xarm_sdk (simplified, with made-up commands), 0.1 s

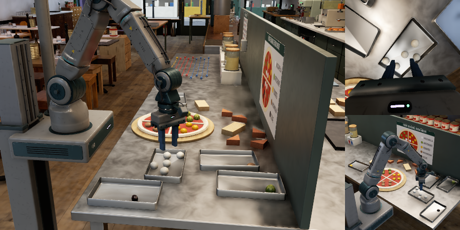R 470 -155 84, 0 1 -100, -71 -70 -1, 40. Base. Camera 607 -1195 564, -11 94 -34, 99 12 0
arm.set_servo_cartesian([469.6, -154.9, 83.6, -179.5, 0.1, -45.6])
arm.set_gripper_position(310)
base.move(0.0, 0.0, 0.0)

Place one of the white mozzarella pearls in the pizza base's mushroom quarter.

arm.set_servo_cartesian([465.1, -201.3, 69.5, -179.7, 0.1, -45.7])
base.move(-0.1, 0.0, 0.0)
